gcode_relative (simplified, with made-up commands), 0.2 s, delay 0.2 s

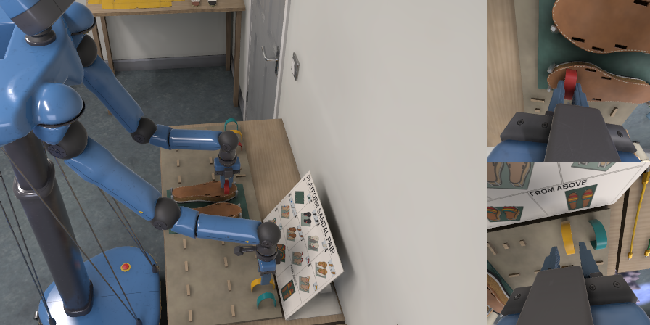R 627 -377 98, 0 0 -100, 1 -100 0, 40. L 553 58 87, -3 0 -100, -100 -1 3, 19. Base. Camera 378 -1263 1526, 13 70 -70, 99 -14 4

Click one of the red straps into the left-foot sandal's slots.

T2 G91 G1 X0.0 Y0.0 Z-6.4 A0.0 B0.0 C0.0 S0.0
